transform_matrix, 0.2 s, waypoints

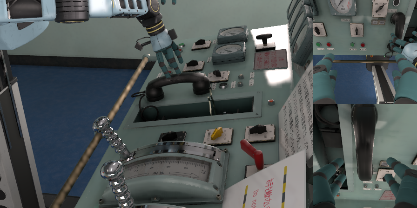R 564 73 988, 37 2 -93, -9 100 -1, 82, tips 19 -49 131, 19 49 131, -19 49 131, -19 -48 131. L 531 252 1183, 0 0 -100, 0 -100 0, 112, tips 19 66 131, 19 -66 131, -19 -66 131, -19 66 131. Camera 837 -1268 1590, -22 85 -47, 97 22 -6
right matrix: -0.923 -0.086 0.375 0.564 -0.085 0.996 0.019 0.073 -0.375 -0.015 -0.927 0.988; gripper: 0.082; thumb: 0.019 -0.049 0.131; index: 0.019 0.049 0.131; middle: -0.019 0.049 0.131; ring: -0.019 -0.048 0.131
left matrix: 1.000 0.000 -0.002 0.531 0.000 -1.000 -0.001 0.252 -0.002 0.001 -1.000 1.183; gripper: 0.112; thumb: 0.019 0.066 0.131; index: 0.019 -0.066 0.131; middle: -0.019 -0.066 0.131; ring: -0.019 0.066 0.131

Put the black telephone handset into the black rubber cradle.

right matrix: -0.923 -0.087 0.375 0.569 -0.086 0.996 0.020 0.074 -0.375 -0.013 -0.927 0.959; gripper: 0.063; thumb: 0.019 -0.038 0.131; index: 0.019 0.038 0.131; middle: -0.019 0.038 0.131; ring: -0.019 -0.037 0.131
left matrix: 1.000 0.000 -0.001 0.531 0.000 -1.000 0.000 0.252 -0.001 0.000 -1.000 1.182
